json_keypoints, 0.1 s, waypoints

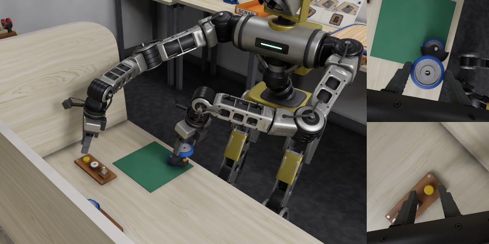R 610 -384 72, 24 -21 -95, -66 -75 0, 38. L 446 -101 100, -5 -34 -94, -99 13 0, 58. Camera 1272 494 835, -68 -50 -53, -60 80 2
{"right": {"points": [581.8, -358.2, 185.4, 629.4, -362.1, 71.5, 590.9, -405.6, 71.7]}, "left": {"points": [452.0, -60.9, 213.0, 407.7, -96.0, 100.2, 485.2, -106.2, 100.0]}}

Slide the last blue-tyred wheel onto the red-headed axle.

{"left": {"points": [444.6, -64.1, 213.1, 405.4, -98.9, 100.2, 471.0, -109.5, 100.2]}}
